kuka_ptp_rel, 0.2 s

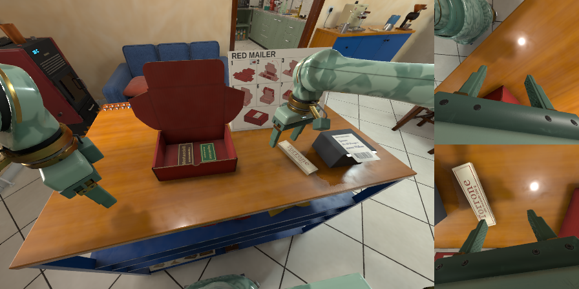R joints 117 57 -103 111 130 -104 73, 482 -274 88, 1 0 -100, -22 98 0, 73. L joints 109 57 -81 136 145 -120 71, 362 210 131, -1 -1 -100, 76 65 -1, 70. Torso joints 247. Base. Head -9 47. Camera 185 -12 421, 68 -10 -73, -15 -99 0

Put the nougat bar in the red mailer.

R: PTP_REL {A1 -0.66, A2 6.23, A3 0.38, A4 0.14, A5 -0.22, A6 -1.92, A7 -6.63}
L: PTP_REL {A1 -0.10, A2 0.11, A3 0.03, A4 -0.06, A5 -0.06, A6 0.00, A7 -0.17}
